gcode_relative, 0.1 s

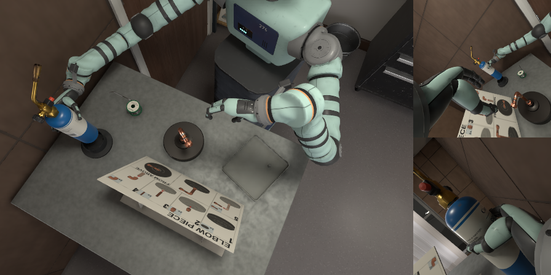R 761 -217 238, 32 95 0, 95 -32 0, 64, tips 12 4 104, 17 84 105, 3 79 106. L 469 164 373, 20 -28 -94, -53 77 -34, 53, tips 13 -7 104, 17 -72 105, 3 -72 105. Base. Camera 689 314 979, -23 -22 -95, -68 74 -1

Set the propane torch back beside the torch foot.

T1 G91 G1 X0.2 Y-0.3 Z-0.7 A0.0 B0.0 C0.0 S49.3
